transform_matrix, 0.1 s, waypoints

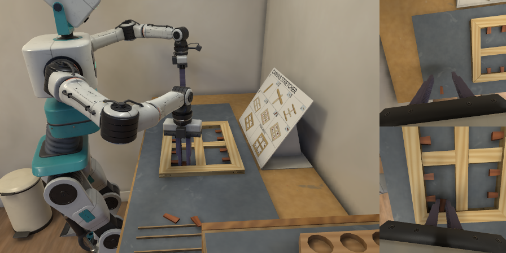R 406 -303 30, 0 0 -100, 89 -46 0, 19. L 540 160 153, 0 0 -100, -23 -97 0, 58. Base. Camera 178 -1150 613, 26 86 -45, 95 -30 -3
right matrix: 0.455 0.890 0.001 0.406 0.890 -0.455 0.001 -0.303 0.001 0.001 -1.000 0.030; gripper: 0.019
left matrix: 0.972 -0.233 0.001 0.540 -0.233 -0.972 -0.002 0.160 0.001 0.002 -1.000 0.153; gripper: 0.058
base: 0.000 0.000 0.000

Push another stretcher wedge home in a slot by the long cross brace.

right matrix: 0.374 0.927 -0.007 0.401 0.927 -0.374 0.002 -0.309 -0.001 -0.007 -1.000 0.030; gripper: 0.018
base: -0.001 0.000 0.000
